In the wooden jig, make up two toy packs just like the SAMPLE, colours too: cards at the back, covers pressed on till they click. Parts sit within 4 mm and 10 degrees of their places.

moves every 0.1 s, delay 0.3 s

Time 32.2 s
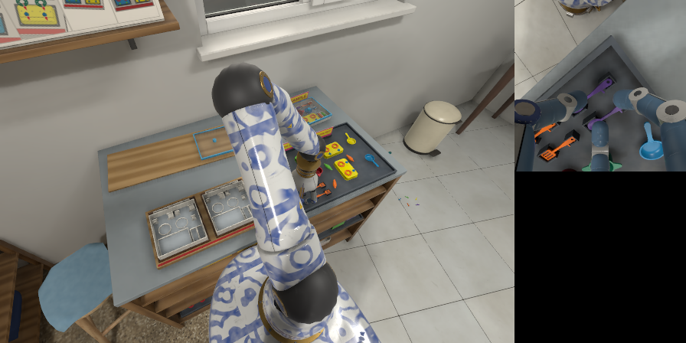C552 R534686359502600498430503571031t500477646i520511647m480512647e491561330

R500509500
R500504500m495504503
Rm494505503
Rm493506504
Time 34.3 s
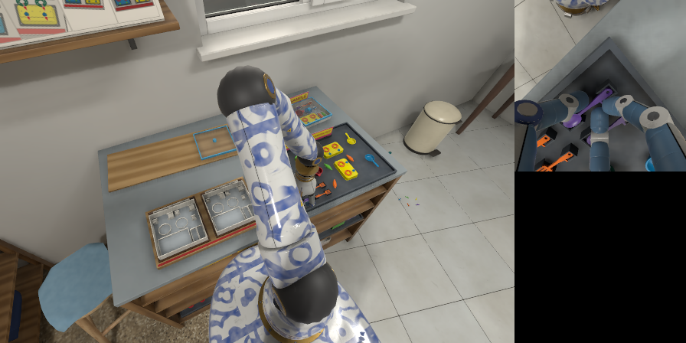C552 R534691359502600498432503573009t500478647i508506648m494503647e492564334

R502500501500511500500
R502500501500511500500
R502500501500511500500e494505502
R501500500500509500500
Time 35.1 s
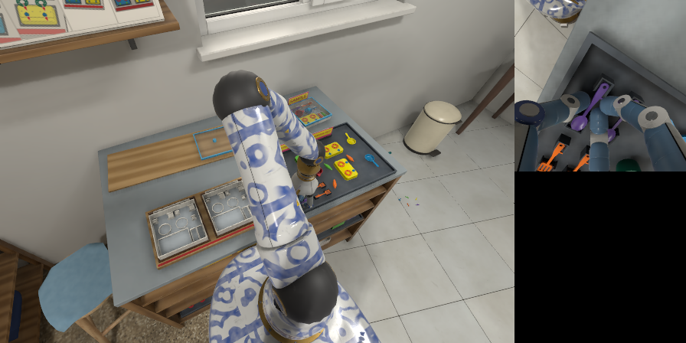C552 R535691359501600498456502590007t500480647i508504647m494502646e490566335

hold
R501500499m502499500
hold
hold
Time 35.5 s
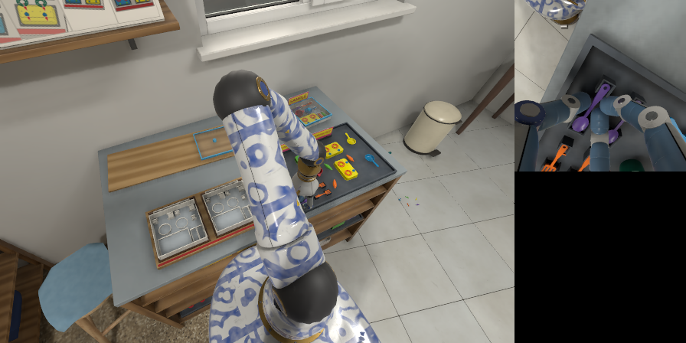C552 R536691359501600498457502590007t500481646i508504647m495503646e490566335

Rt500502499i495497497m504498498
R500501500t500502500i497498499m499500500
R500502500t500504500i495498499
R501503500t500501500i496498498m502499499
R501502500t500502498i494497496m505497497
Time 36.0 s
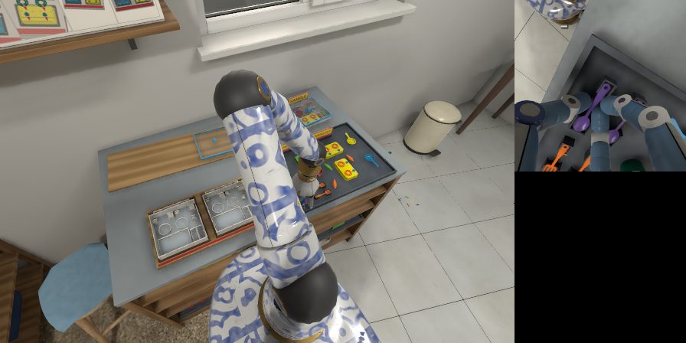C552 R536691358501600498457502590006t500481646i508504647m496503646e490566335

hold
Rt500504499i493496497m506497498
hold
hold
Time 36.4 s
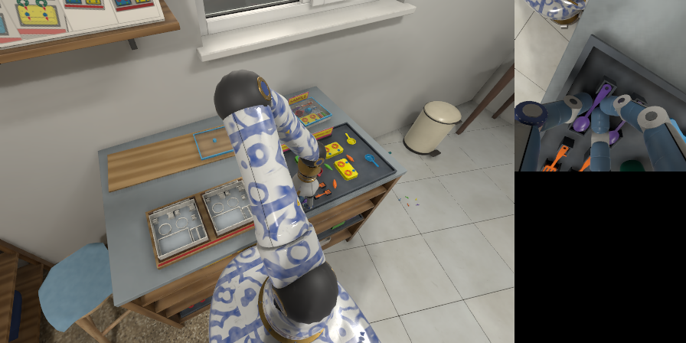C552 R536692359501600498457502590005t500482646i508504647m496502646e490566335

hold
R501500500
R501498500
R500496500
R500495499m505497497
R500495499
R500494500
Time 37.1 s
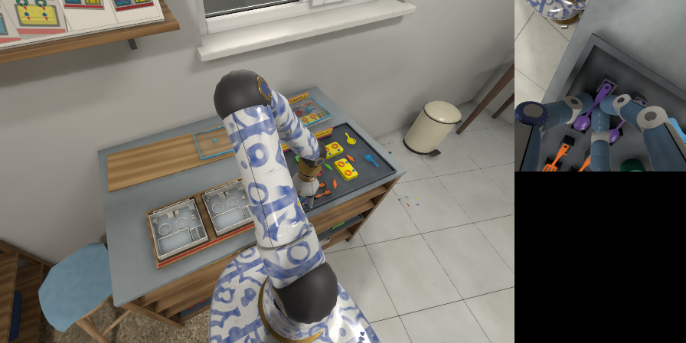C552 R536691359501600498457502590004t500483646i508504648m496502647e490566335

R500494500
R500493500
R500491500i493498497
R500491500t500500501i496500499m501502500
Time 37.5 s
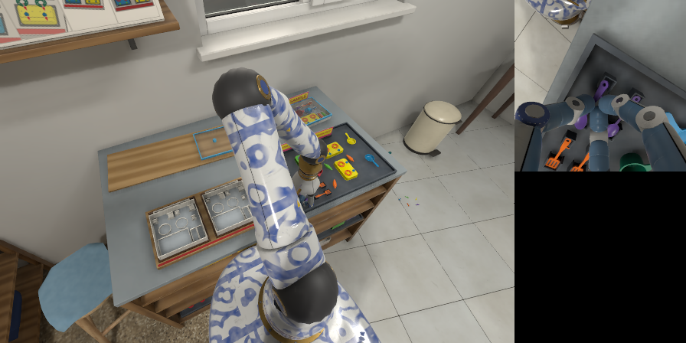C552 R536688358501600498457502590002t500485646i508502647m496500647e490564333

R500495500t500503501
R500498500
Rt500505501
Rt500503500i500501499m498503500
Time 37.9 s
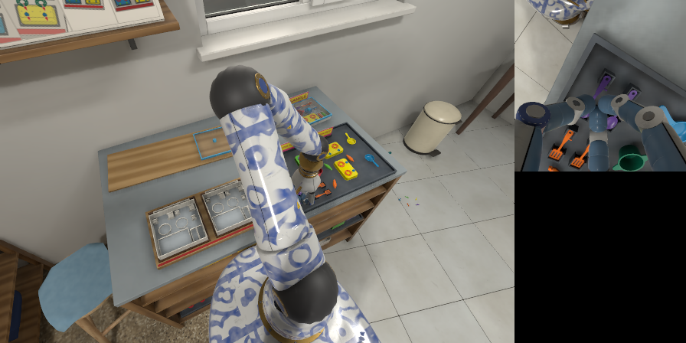C552 R536685358501600498458502590002t500486646i508503648m495501647e489562331

Rt500496500i506504499m492506500
Rt500489499i511507499m488508499
Rt500488500i512507500m488507500
hold
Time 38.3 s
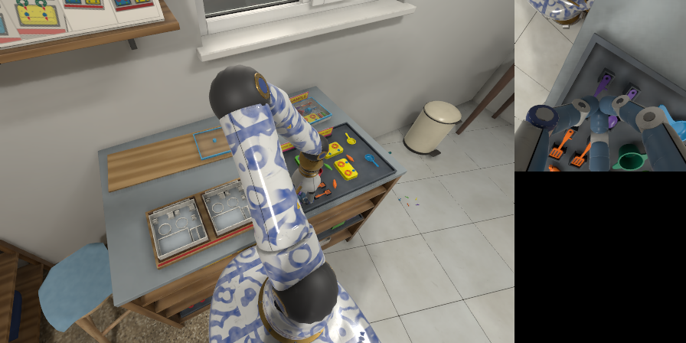C552 R536685358501600498457502590002t500490647i508504647m493503647e489562331

hold
Rm498501500
hold
hold
